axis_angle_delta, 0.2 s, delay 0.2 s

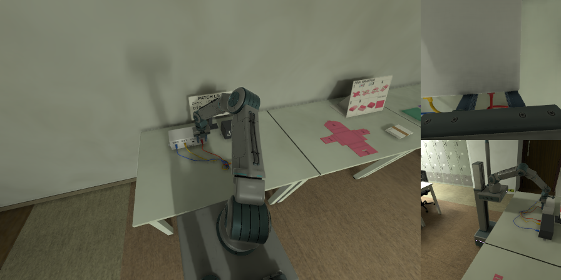R 637 -2 59, -1 0 -100, -3 -100 0, 44. Base. Camera -1 128 813, 63 -19 -76, -29 -96 0

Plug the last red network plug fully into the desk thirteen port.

position: -6.7 0.2 6.7; rotation: -0.03 0.33 0.94 0.2
base: 0.0 0.0 0.0
